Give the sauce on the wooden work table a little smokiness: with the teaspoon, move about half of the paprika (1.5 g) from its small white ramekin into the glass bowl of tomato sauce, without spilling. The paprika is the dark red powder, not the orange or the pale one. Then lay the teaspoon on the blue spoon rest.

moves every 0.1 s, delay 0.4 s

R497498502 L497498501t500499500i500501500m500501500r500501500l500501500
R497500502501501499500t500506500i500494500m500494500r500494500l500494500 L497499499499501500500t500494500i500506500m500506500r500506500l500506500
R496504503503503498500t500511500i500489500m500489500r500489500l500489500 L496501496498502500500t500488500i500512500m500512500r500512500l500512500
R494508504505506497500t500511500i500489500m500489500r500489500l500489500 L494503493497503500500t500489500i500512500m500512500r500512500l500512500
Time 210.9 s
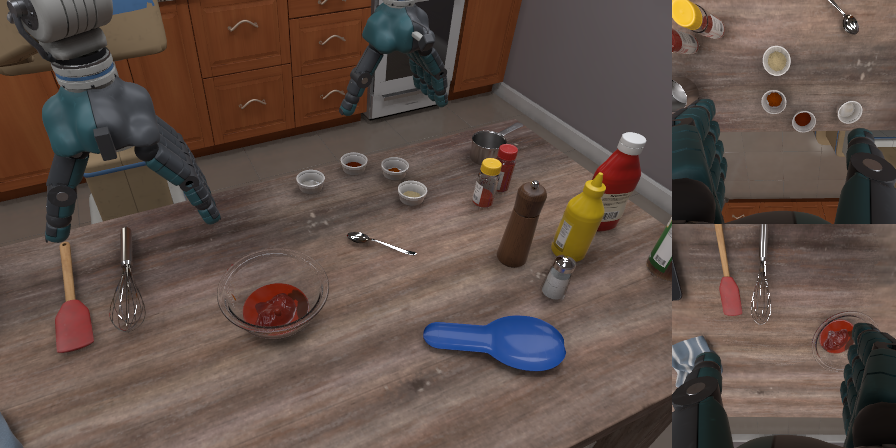C541 R431599377500600500592500540156t500404681i543593684m514593684r486593684l457593684e368556429 L527611482500600501408500460156t500597680i543407683m514407683r486407683l457407683e499558560

R493511505506507496500t500510499i500489500m500489500r500489500l500489500 L493503491496504499500t500490500i500511500m500511500r500511500l500511500
R493512506507508496500t500509499i500489500m500489500r500489500l500489500 L492504489495505499500t500490499i500511500m500511500r500511500l500511500
R493513506508509496500t500509499i500490499m500490499r500490499l500490499 L491506486494506500500t500490500i500511500m500511500r500511500l500511500
R492513506509510496500t500510499i500490499m500490499r500490499l500490499 L491507484493506500500t500490500i500511500m500511500r500511500l500511500
R492513506509510496500t500510500i500489500m500489500r500489500l500489500 L491508483493507500500t500490500i500511500m500511500r500511500l500511500
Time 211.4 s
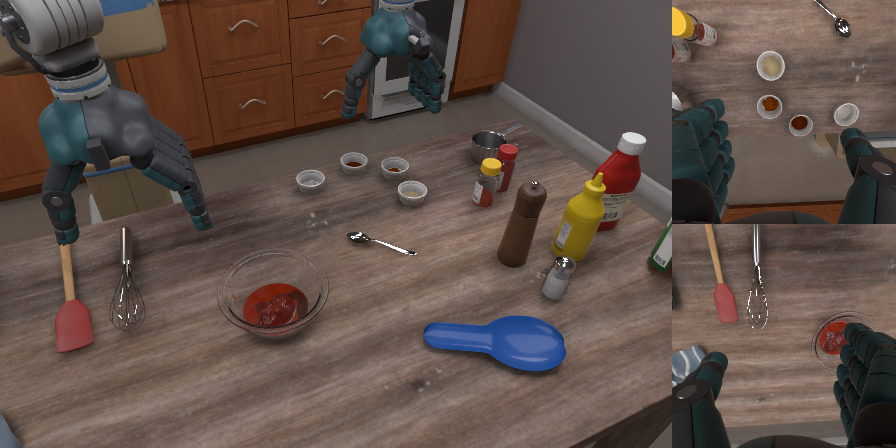C541 R430601378503600505594495534142t500414681i543582684m514582684r486582684l457582684e367558428 L525613479499600498407499464141t500586681i543419684m514419684r486419684l457419684e499559559

R492512507509509496500t500511500i500488500m500488500r500488500l500488500 L490508483493507499500t500490500i500511500m500511500r500511500l500511500
R492511507509509496500t500511500i500488500m500488500r500488500l500488500 L490508482493507499500t500490500i500511500m500511500r500511500l500511500
R492511507509510496500t500511500i500488500m500488500r500488500l500488500 L490507483493506500500t500490500i500511500m500511500r500511500l500511500
R492510507509510496500t500511500i500488500m500488500r500488500l500488500 L490507483493506500500t500490500i500511500m500511500r500511500l500511500
R491510506509510497500t500511500i500488500m500488500r500488500l500488500 L490508483493507499500t500490500i500511500m500511500r500511500l500511500
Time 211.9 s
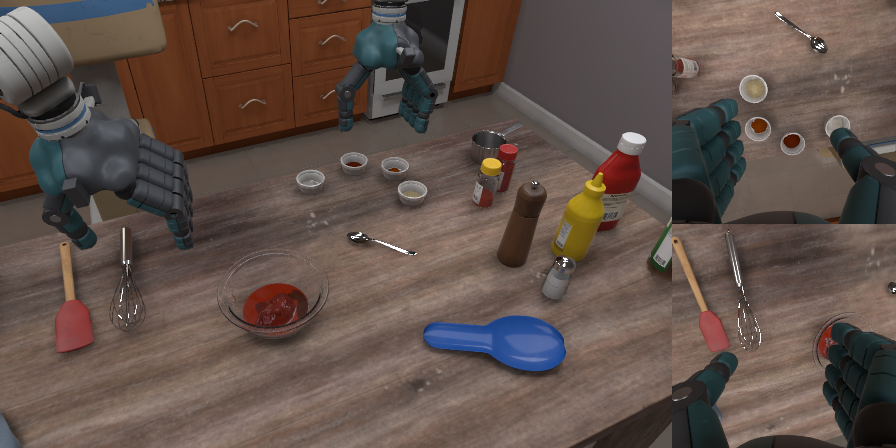C541 R427609381513597519598484515112t500428681i543565684m514565684r486565684l457565684e361564426 L521617470498599487403495476111t500572681i543436684m514436684r486436684l457436684e497565558

R491509506509509497500t500511500i500488500m500488500r500488500l500488500 L490508483493507499500t500490500i500512500m500512500r500512500l500512500
R492508507510509497500t500511500i500488500m500488500r500488500l500488500 L490508483493507500500t500490500i500512500m500512500r500512500l500512500
R491508506510509497500t500511500i500488500m500488500r500488500l500488500 L491508483493506500500t500489500i500512500m500512500r500512500l500512500
R491508506510510497500t500512500i500488500m500488500r500488500l500488500 L491507483493506499500t500489499i500513499m500513499r500513499l500513499
R491507507510510498500t500512500i500494500m500494500r500494500l500494500 L490507483493507499500t500489499i500507499m500507499r500507499l500507499
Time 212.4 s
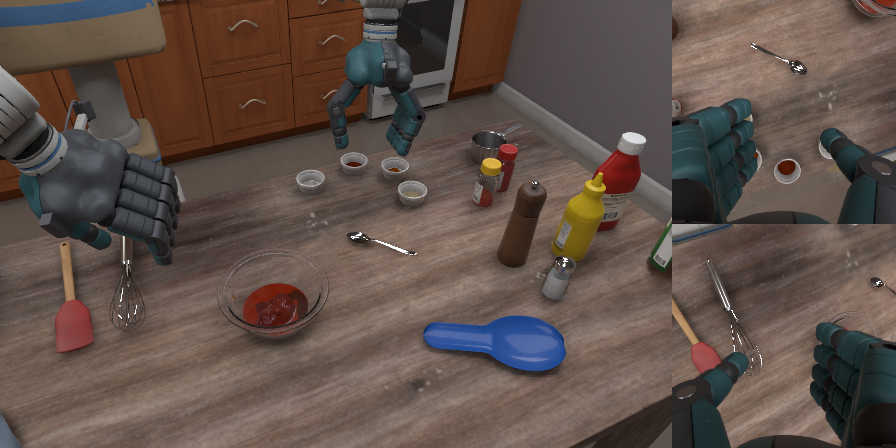C541 R424616384523592531597477494079t500442681i543547684m514547684r486547684l457547684e354571425 L516623460497597475401494489081t500559681i543452684m514452684r486452684l457452684e494573556

R490506507510509498500t500512500i500495500m500495500r500495500l500495500 L490508483494507500500t500488500i500506500m500506500r500506500l500506500
R490505506510509498500t500513500i500496500m500496500r500496500l500496500 L491508483494506500500t500488500i500504500m500504500r500504500l500504500
R490506506510509498500t500502499i500498500m500498500r500498500l500498500 L491508483493506499500t500488500
R490505506510509498500t500508498i500495499m500495499r500495499l500495499 L491508482493507499500t500498500
R489504506510509499500t500505500i500499500m500499500r500499500l500499500 L490508483493507500500t500493498i500504499m500504499r500504499l500504499
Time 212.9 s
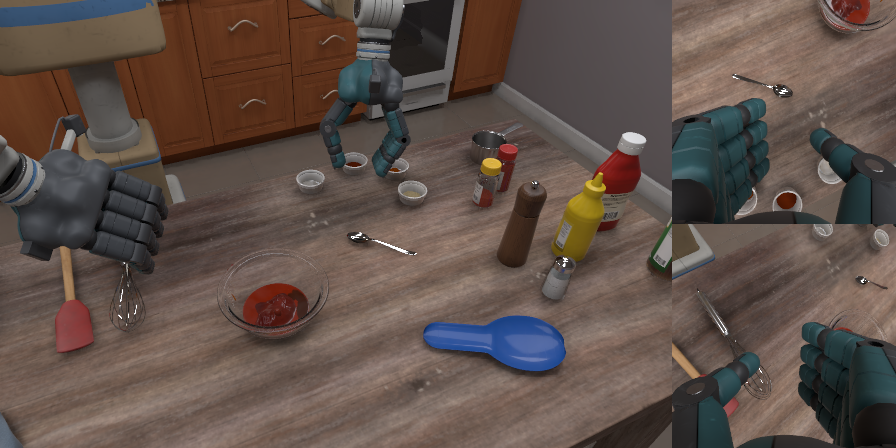C541 R421621387534584542593476472049t500457681i543531684m514531684r486531684l457531684e347577424 L512628450493593464400493504051t500546680i543468683m514468683r486468683l457468683e490581552

R489504506510508499500t500505499i500498500m500498500r500498500l500498500 L491507482493506500500t500495500i500501500m500501500r500501500l500501500
R489503506510508499500t500510498i500496499m500496499r500496499l500496499 L491508483493506499500t500495499i500501500m500501500r500501500l500501500
R488503506511509499500t500501500i500501500m500501500r500501500l500501500 L491508483493507499500t500491498i500503500m500503500r500503500l500503500
R488503506511509499500t500500501 L491507484494506500500t500499500i500499500m500499500r500499500l500499500
R488503506511508499500 L492506486495505500500t500500501
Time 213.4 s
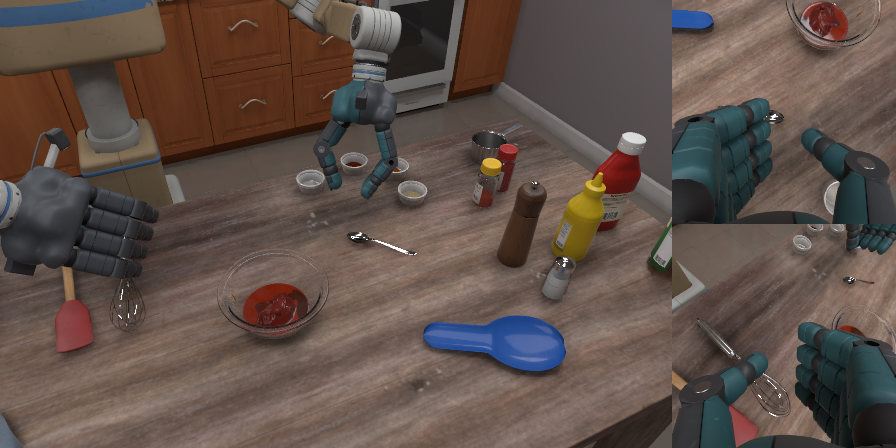C541 R416624389545574550586480452035t500466680i543527683m514527683r486527683l457527683e340584425 L507634440487588455402494517036t500535680i543473683m514473683r486473683l457473683e486588547

R489501505511507499500 L493505487495505499500
R489500505510507499500 L494505488495505499500
R490501505508506499500 L494504490496504500500
R491500504507505499500 L495503493496502500500
R493499504506504500500 L496502494497502500500
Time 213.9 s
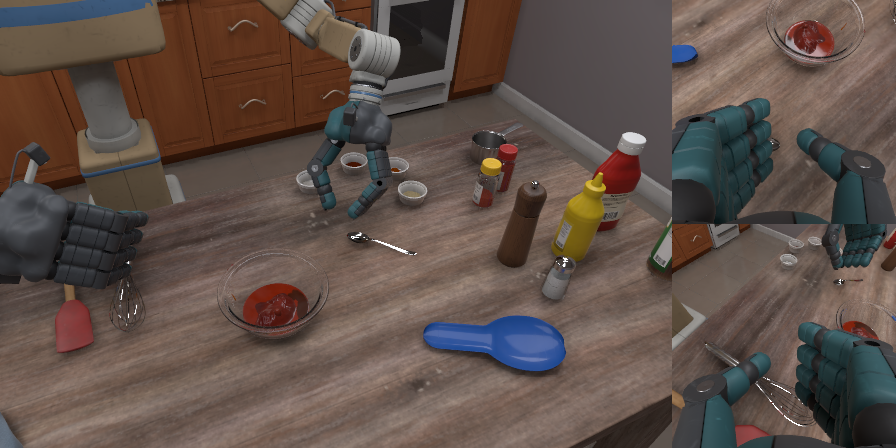C541 R411626392554563556577490436033t500469680i543527683m514527683r486527683l457527683e332590427 L503639430481583447404497529032t500530680i543473683m514473683r486473683l457473683e481594542

R494499503505503500500 L496501495498502499500
R495499502t500501500 L497499496498501499500
L498499499
L498499501500500500500
hold
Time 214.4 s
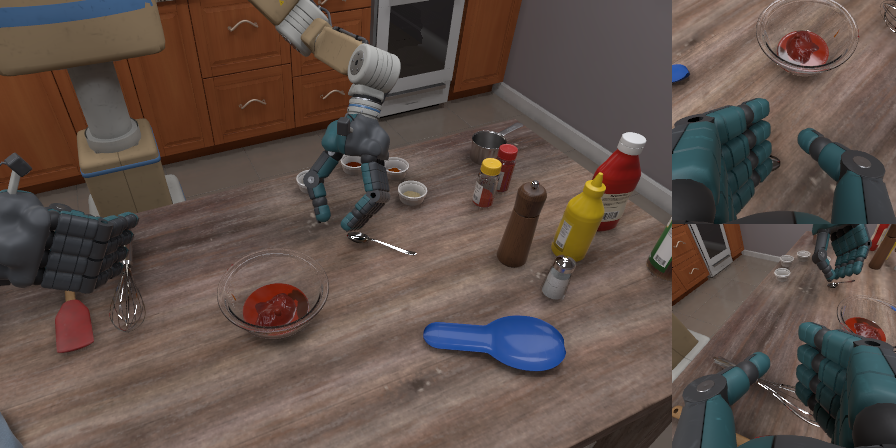C541 R408627394561555558570499428033t500468681i543528683m514528683r486528683l457528683e326594428 L501642425477579443407499536033t500531681i543472683m514472683r486472683l457472683e478597538

hold
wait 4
R498497502 L498497501
R497497503 L498496501
R497497502 L498496502
hold
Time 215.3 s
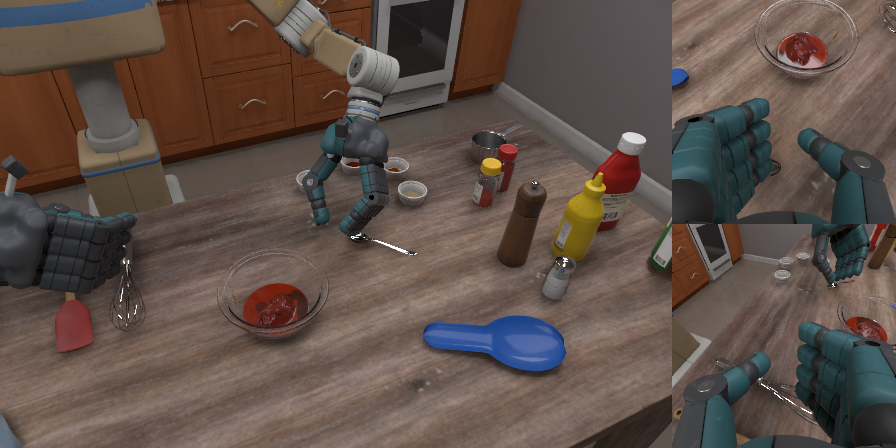C541 R407627394561554558569500428033t500469680i543528683m514528683r486528683l457528683e326594428 L500643424477579443407500536033t500531681i543472683m514472683r486472683l457472683e478597538

hold
hold
L500501505500512500500
L500504510500523500500
L501505512500527499500
L501505511500526499500
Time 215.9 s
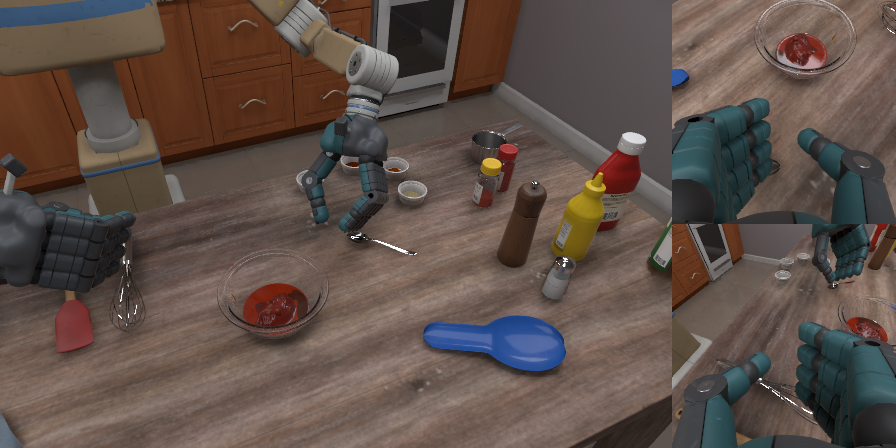C541 R406627394561554558569500428033t500469680i543528683m514528683r486528683l457528683e325594429 L500642425478579443407500536033t500531681i543472683m514472683r486472683l457472683e478597538

L500506508501519500500
L499508505501512500500
L498509504
R498498502 L498508502500501499500
L496506501
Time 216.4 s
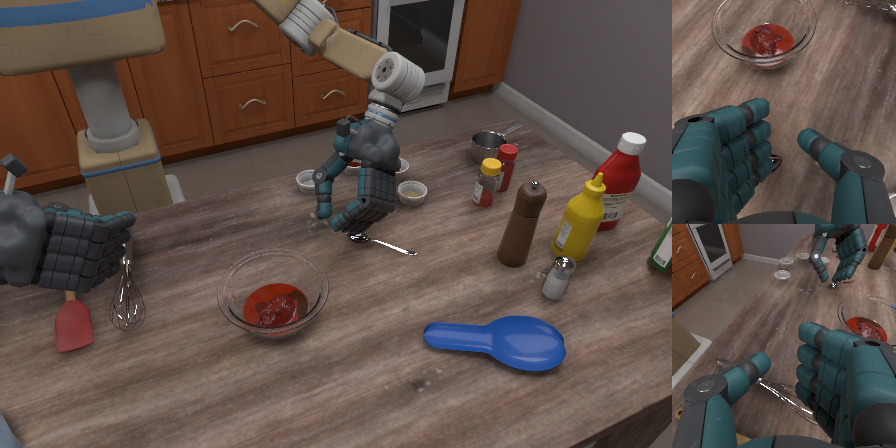C541 R407627394561554558569500428033t500469680i543528683m514528683r486528683l457528683e325594429 L500645429458579454426500568033t500531681i543472683m514472683r486472683l457472683e481593530

L493503500
L489502499501499500500
L484502498501498500500
L481501498
L477501498500498501500l500500501
